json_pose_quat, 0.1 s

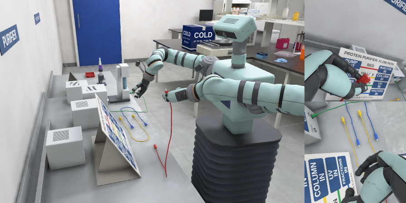R 504 -157 1112, 77 35 -53, -31 -53 -79, 16, tips 14 19 91, 14 59 91, 5 36 62. L 409 199 1247, 8 -93 -36, -95 -18 25, 2, tips 14 -29 104, 14 -49 105, 6 -38 53. Base. Camera 629 1026 1582, -17 -90 -39, -98 18 1
{"right": {"position": [0.504, -0.157, 1.112], "rotation": [0.353, -0.809, 0.334, -0.331], "gripper": 0.016, "thumb": [0.014, 0.019, 0.091], "index": [0.014, 0.059, 0.091], "middle": [0.005, 0.036, 0.062]}, "left": {"position": [0.409, 0.199, 1.247], "rotation": [0.434, 0.677, -0.471, 0.363], "gripper": 0.002, "thumb": [0.014, -0.029, 0.104], "index": [0.014, -0.049, 0.105], "middle": [0.006, -0.038, 0.053]}, "base": [0.000, 0.000, 0.000]}

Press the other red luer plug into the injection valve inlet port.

{"right": {"index": [0.014, 0.059, 0.092]}, "left": {"position": [0.406, 0.224, 1.219], "rotation": [0.416, 0.685, -0.480, 0.355], "gripper": 0.000, "thumb": [0.016, -0.043, 0.099], "index": [0.015, -0.035, 0.100]}}
